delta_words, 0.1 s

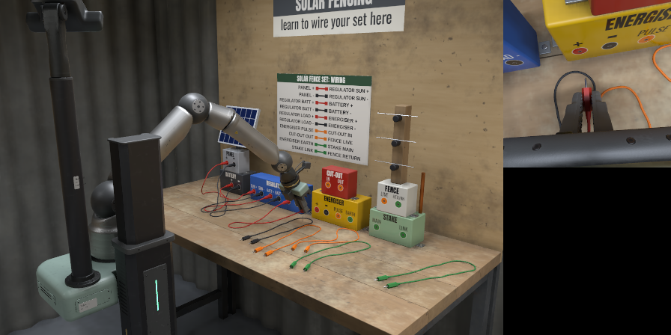R 186 566 1643, 39 87 30, 62 -1 -79, 12. Base. Camera 630, 0 24 97, 100 1 0

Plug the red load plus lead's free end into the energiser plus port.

R right 18 down 11 away 14 ccw 5 tipleft 1 close 12 B500500500
